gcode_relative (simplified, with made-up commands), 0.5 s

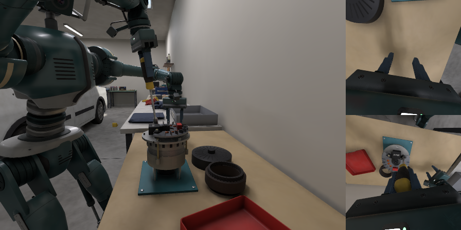R 377 16 354, 12 11 -99, -66 75 1, 29. L 409 267 132, -1 0 -100, -100 -8 1, 52. Base. Camera 595 -518 327, -24 95 -19, 97 24 0

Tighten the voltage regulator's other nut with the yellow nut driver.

T1 G91 G1 X16.5 Y14.0 Z1.6 A-3.5 B5.4 C-18.5 S0.0
